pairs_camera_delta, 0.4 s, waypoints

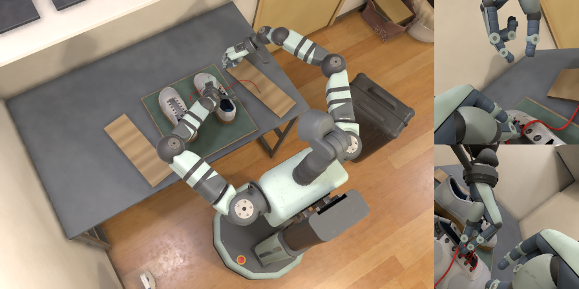R 46 -324 1543, -34 44 83, -90 12 -42, 9, tips 13 24 105, 13 53 105, 5 37 63, -8 34 56. L -4 -244 1575, 21 5 98, 30 95 -11, 0, tips 11 -38 105, 14 -45 106, 5 -37 58, -8 -35 51. Base. Camera 2260, 6 -35 -94

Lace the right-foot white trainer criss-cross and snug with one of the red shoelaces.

R: position x=+0 y=+0 z=+0 grip=+1 thumb thumb_x=+0 thumb_y=+0 thumb_z=+0 index index_x=+0 index_y=+0 index_z=+0 middle middle_x=+0 middle_y=+0 middle_z=+0 ring ring_x=+0 ring_y=+0 ring_z=+0 | L: position x=+4 y=-4 z=-5 rotation rx=+6.4 ry=+6.1 rz=-1.8 thumb thumb_x=+2 thumb_y=-8 thumb_z=-2 index index_x=+1 index_y=+8 index_z=-2 middle middle_x=+0 middle_y=+0 middle_z=-1 ring ring_x=+0 ring_y=+0 ring_z=-1 | base forward=+0 left=+0 turn_left=+0.0
